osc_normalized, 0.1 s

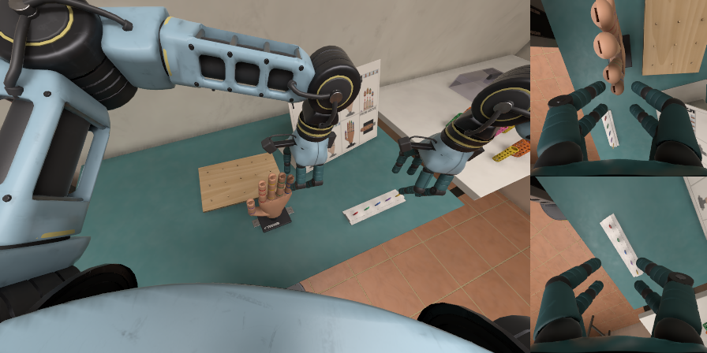R 390 -319 201, 0 0 -100, 100 -4 0, 45, tips 19 -31 131, 19 31 131, -19 31 131, -19 -31 131. L 364 -48 217, -5 4 -100, 95 31 -4, 33, tips 19 24 131, 19 -25 131, -19 -24 131, -19 24 131. Base. Camera 124 5 567, 55 6 -83, 10 -99 0

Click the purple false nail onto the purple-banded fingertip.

[0.011, -0.008, 0.033, 0.008, 0.002, -0.056, 0.19, 0.000, 0.000, 0.000, 0.000, 0.000, 0.000, 0.000, 0.000, 0.000, 0.000, 0.000, 0.000, 0.002, 0.019, 0.101, 0.001, -0.006, 0.000, 0.42, 0.000, 0.000, 0.000, 0.000, 0.000, 0.000, 0.000, 0.000, 0.000, 0.000, 0.000, 0.000, 0.000, 0.000, 0.000]
